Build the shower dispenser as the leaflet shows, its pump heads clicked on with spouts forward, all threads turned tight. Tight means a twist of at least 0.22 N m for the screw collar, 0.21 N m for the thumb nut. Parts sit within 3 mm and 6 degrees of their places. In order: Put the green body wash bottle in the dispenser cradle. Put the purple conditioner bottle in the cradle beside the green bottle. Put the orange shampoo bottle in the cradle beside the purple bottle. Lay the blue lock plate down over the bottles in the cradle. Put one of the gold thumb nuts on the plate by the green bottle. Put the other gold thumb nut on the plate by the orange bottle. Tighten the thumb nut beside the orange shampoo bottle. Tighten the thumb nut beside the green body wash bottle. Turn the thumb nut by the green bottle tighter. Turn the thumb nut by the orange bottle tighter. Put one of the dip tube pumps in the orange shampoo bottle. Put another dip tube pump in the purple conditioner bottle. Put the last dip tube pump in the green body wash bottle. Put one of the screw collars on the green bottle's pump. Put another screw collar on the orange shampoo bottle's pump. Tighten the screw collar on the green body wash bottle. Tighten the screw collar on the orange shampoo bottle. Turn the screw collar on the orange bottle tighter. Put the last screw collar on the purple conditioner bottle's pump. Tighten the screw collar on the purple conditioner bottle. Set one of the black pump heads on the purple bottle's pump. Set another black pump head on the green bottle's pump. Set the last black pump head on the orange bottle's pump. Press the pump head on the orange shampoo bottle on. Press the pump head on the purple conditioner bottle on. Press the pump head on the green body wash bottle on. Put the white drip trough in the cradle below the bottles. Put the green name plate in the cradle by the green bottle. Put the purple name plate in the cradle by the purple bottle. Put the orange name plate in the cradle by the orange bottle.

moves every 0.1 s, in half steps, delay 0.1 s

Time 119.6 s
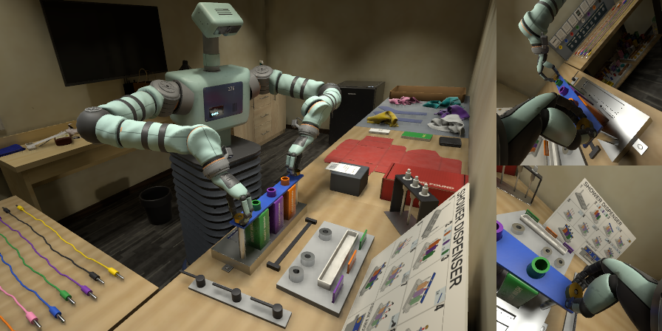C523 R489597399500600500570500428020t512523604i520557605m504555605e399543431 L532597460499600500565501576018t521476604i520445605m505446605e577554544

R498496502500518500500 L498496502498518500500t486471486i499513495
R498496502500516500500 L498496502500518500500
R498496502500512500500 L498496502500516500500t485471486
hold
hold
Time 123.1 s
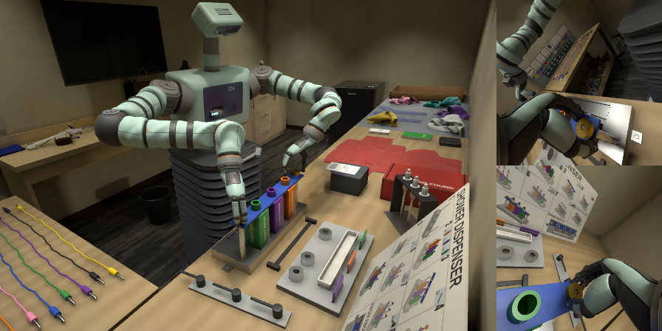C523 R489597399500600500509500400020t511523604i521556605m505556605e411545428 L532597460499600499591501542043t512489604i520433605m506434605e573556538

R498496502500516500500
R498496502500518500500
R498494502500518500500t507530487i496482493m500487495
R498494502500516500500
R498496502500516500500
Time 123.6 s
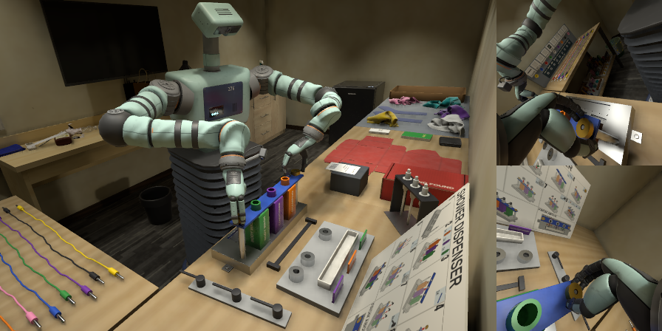C523 R489597399500600500493500400020t512523604i521556605m506556605e415545428 L532597460499600499591501542042t513489604i520433605m506434605e573556538

R498496502498516500500
R499494504498514500500
hold
hold
hold
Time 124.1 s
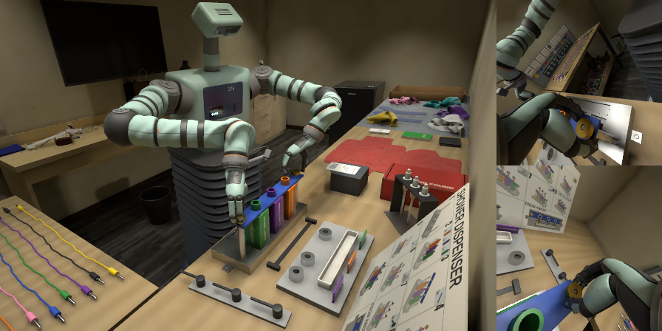C523 R489597399500600499482499402021t513523604i520556605m506555605e418544428 L532597460499600499591501542042t513489604i520433605m506434605e573556538

hold
R500496502500508500500
R500496502500514498500
R498494502500516498500
R498496502500518500500
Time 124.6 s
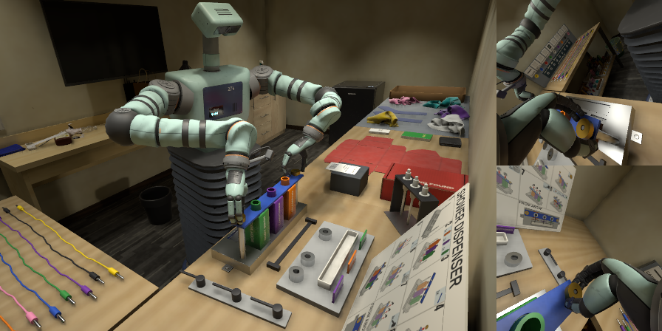C523 R489597399501600499476499403021t513523604i520556605m506555605e419544428 L531597460499600499591501542042t513489604i520433605m506434605e573556538

R500496502500518500500
R500494502500516500500
R498494502500516500500
R498496502500516500500
R500496502498510500500
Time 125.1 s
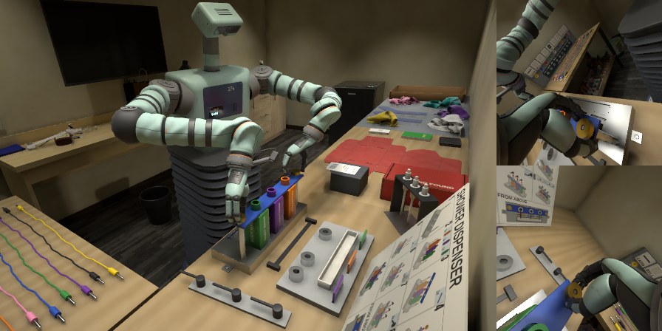C523 R489597399501600500460500408021t513523604i520556605m506555605e423543428 L532597460499600499591501542042t513489604i520433605m506434605e573556538

hold
R498494502500500500500
hold
hold
R498496502500506500500
R498496502500510500500
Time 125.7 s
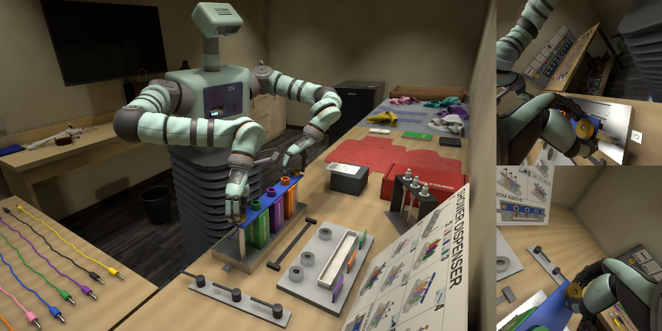C523 R489597399501600499458500409021t513523604i520556605m506555605e424543428 L532597460499600499591501542042t513489604i520433605m506434605e573556538

R500496502500512500500
R500496502500512500500
R498494502500510500500
R498496502500510500500
R498496502498512500500
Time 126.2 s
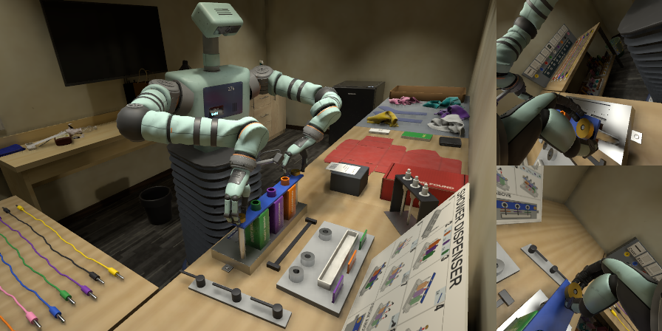C523 R489597399501600500449500414021t513523604i520556605m506555605e427542428 L532597460499600499591501542042t513489604i520433605m506434605e573556538

R498494502500512500500
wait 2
Rt503524491i498486495m499491496
Rt501509498i499495499m500497499
Rt500499500i500501500m500501500
Rt500499500i500501500
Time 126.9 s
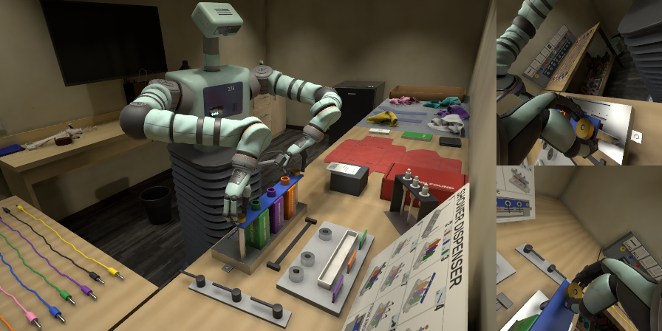C523 R489597399500600500443500418022t513522605i520556605m506556605e428541428 L532597460499600499591501542042t513489604i520433605m506434605e573556538

Rt500499500i500502500m500502500
Rt500499500i500502500m500502500
Rt500495500i500505500m500506500
Rt500494500i500505500m500506500
Rt500496500
Rt500499500
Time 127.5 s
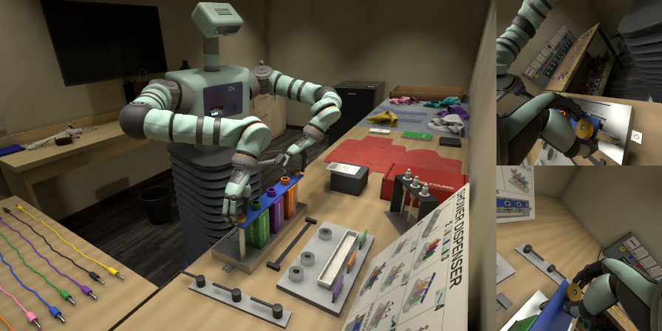C523 R489597399500600500443500418033t513516605i520562606m506562606e428541428 L532597460499600499591501542042t513489604i520433605m506434605e573556538

hold
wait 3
R501498504498496500500
R501498504498492500500
R498496502500480500500
R498496502500464500500
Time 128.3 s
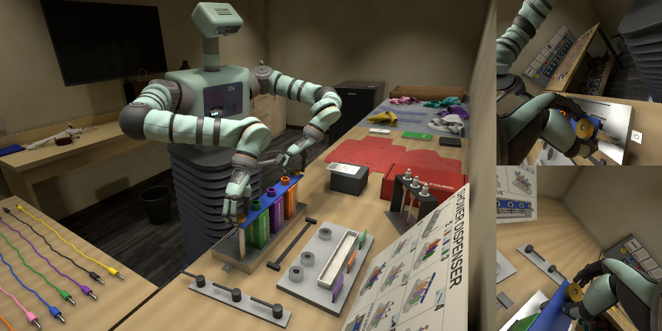C523 R489597399500600499445499416036t513515605i520563606m506564605e428541428 L532597460499600499591501542042t513489604i520433605m506434605e573556538

R498498502500438500500
R498496502502416500500
R498496502502406500500
R498496502500402498500
R498496502500402498500
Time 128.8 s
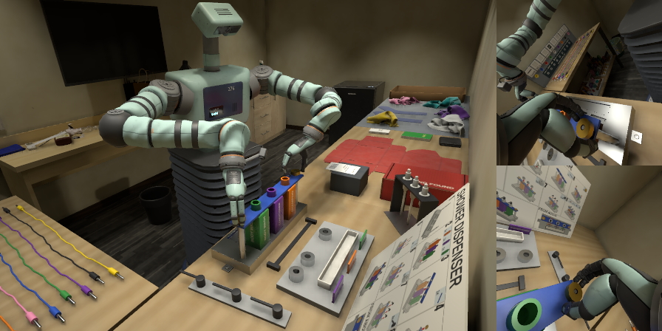C523 R489597399500600500515500401036t513515605i520563606m506564605e408546429 L531597460499600499591501542042t513489604i520433605m506434605e573556538

R500496502500402500500
R500496502500402500500
R500496502502402500500
R500496502502404498500
R500496500502412498500
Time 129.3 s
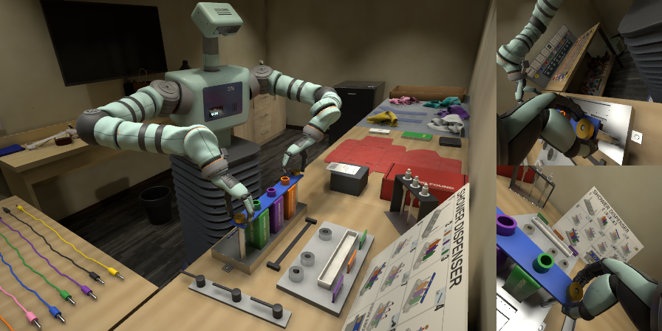C523 R488597399499600500584501446036t513515605i520563606m506564605e398545432 L531597460499600499591501542042t513489604i520433605m506434605e573556538

R502494502500444498500
R503496504500480498500
hold
hold
hold
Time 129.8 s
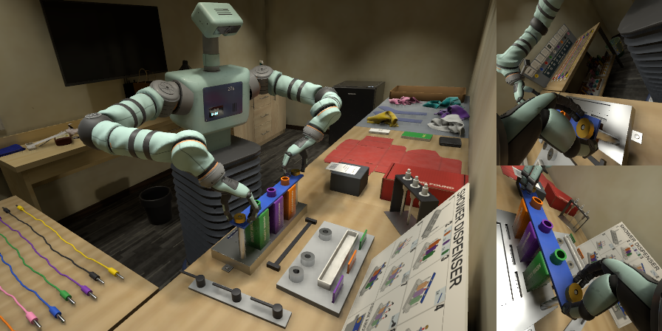C523 R489597399500600500599500486036t513515605i520563606m506564605e399547431 L532597460499600499591501542042t513489604i520433605m506434605e573556538

hold
Rt500506500i500494500m500494500
hold
Rt500506500i500494500m500494500
Rt500505500i500494500m500494500
R498496502t500500499i500494500m500499500
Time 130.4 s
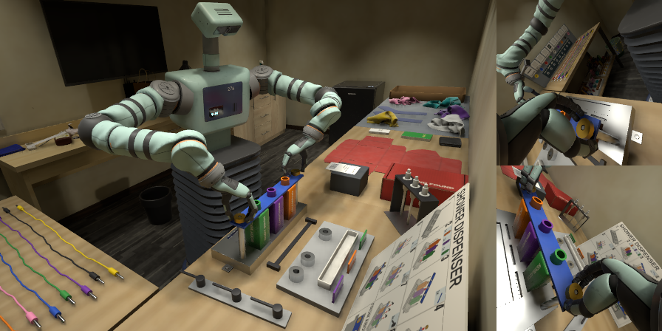C523 R489597399500600500599500486025t513520605i520558606m506558606e399547431 L531597460499600499591501542042t513489604i520433605m506434605e573556538

Rt500507498i499496499m499496498
Rt501519494i498491497m499491496
Rt503530489i498486495m499485494
Rt503528489i498486495
Rt502528489i498485495m500485494
R500496502500504500500
R500496502500508500500t502529487i497484494m499485493
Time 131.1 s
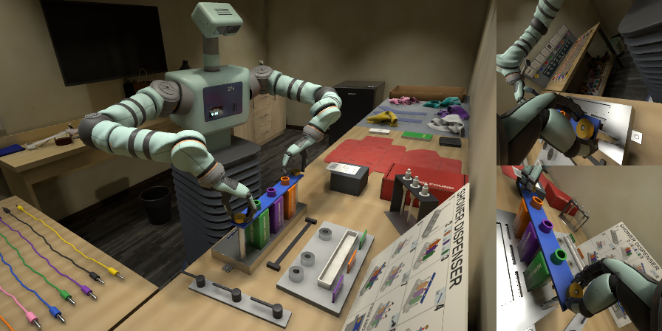C523 R489597399500600500599500485021t514523604i521556605m506557605e399547431 L532597460499600499591501542042t513489604i520433605m506434605e573556538

R500496502500520500500
R498496502500534500500
R498496502500552500500
R498496502500572500500
R498494500498562500500
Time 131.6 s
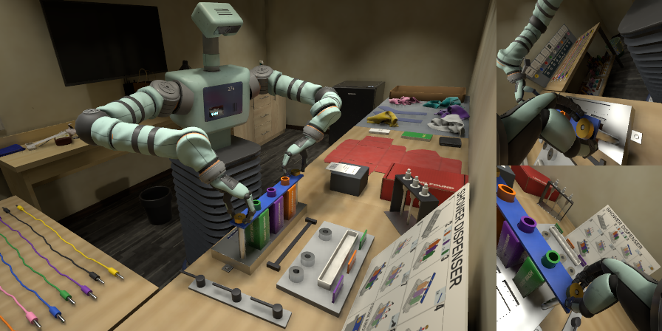C523 R489597399500600501588500453020t513524604i520556605m504557605e398545432 L532597460499600499591501542042t513489604i520433605m506434605e573556538

R500494500498530498500
hold
R498494500500502500500
hold
hold
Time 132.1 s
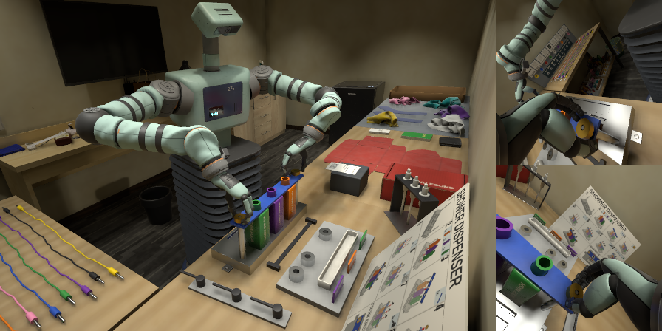C523 R489597399501600500577500436020t512523604i520556605m505557605e398544431 L532597460499600499591501542042t513489604i520433605m506434605e573556538

R498494500500508500500
R498494500500514500500
R498494500498516500500
R498494500498518500500
R498494498500518500500
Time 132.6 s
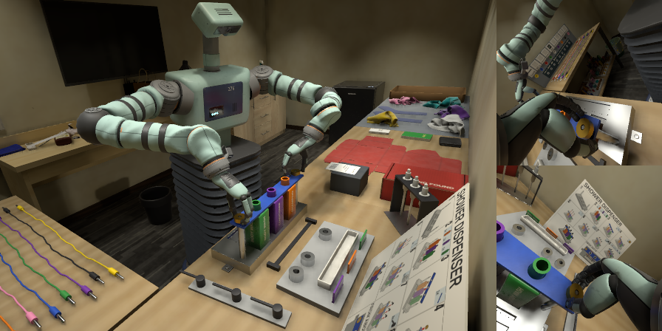C523 R489597400501600500570499428020t512523604i520555605m505557605e399544431 L532597460499600499591501542042t513489604i520433605m506434605e573556538

R496494499500518500500
R496494501500518500500
R496494501500516500500
R496494499498510500500
hold
